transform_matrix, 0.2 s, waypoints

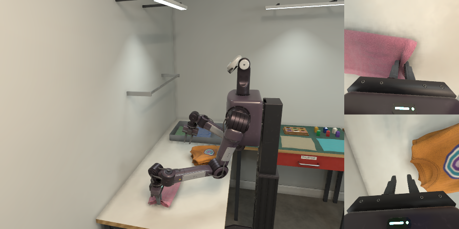R 431 -254 942, 26 0 -97, -97 0 -26, 30. L 480 303 817, 0 -11 -99, 0 99 -11, 15. Base. Camera 69 1428 1713, 26 -92 -31, -97 -26 -4
right matrix: 0.002 -0.966 0.258 0.431 -1.000 -0.003 -0.003 -0.254 0.004 -0.258 -0.966 0.942; gripper: 0.030
left matrix: -1.000 0.001 0.001 0.480 0.001 0.994 -0.111 0.303 -0.002 -0.111 -0.994 0.817; gripper: 0.015
base: 0.000 0.000 0.000

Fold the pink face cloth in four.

right matrix: 0.002 -0.966 0.259 0.431 -1.000 -0.003 -0.003 -0.253 0.004 -0.259 -0.966 0.942
left matrix: -1.000 -0.010 -0.001 0.479 -0.010 0.994 -0.105 0.297 0.002 -0.105 -0.995 0.814; gripper: 0.007
